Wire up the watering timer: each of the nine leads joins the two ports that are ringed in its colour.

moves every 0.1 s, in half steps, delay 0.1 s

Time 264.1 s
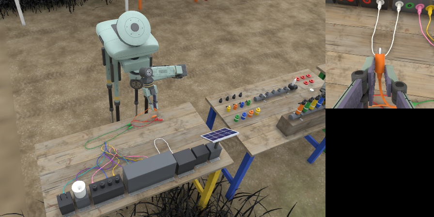C545 R505825579525586455413500451013e552809660

R506368483461524481500e497490519
R507370486458508482500e490478515
R506368487457502483500e487472514
R505368489457500483500e488476505
R507366490455498482500e491484496
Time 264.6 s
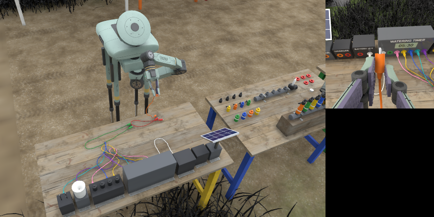C545 R506789575528559424406500465013e550804665

R514372489457496483500e492486498
R537386493461492483500e494490513
R563404500467488486500e500498522
R585434504477482489500e506508528
R598466506487478494500e508512529
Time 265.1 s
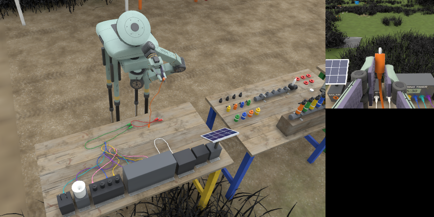C545 R516759574540526412409500458013e548800667

R603486508493476496500e508516529
R602492510496478498500e506514528
R604496511498478499500e504510524
R602502510500476500500e504510520
R593514510503478504500e504510515
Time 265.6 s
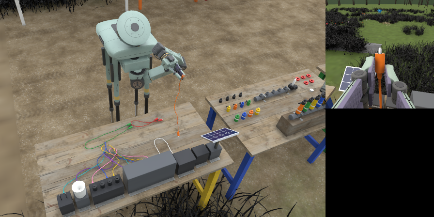C545 R544755576558521422420500440013e550804674

R582526509506482505500e503508513
R553538506509488509500
R521542503511494510500
R503528499508498506500
R498508499
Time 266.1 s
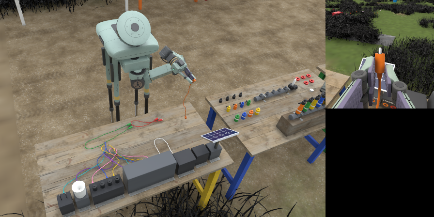C545 R559764577566530431427500431013e552807677

hold
hold
hold
hold
R500508500501500503500
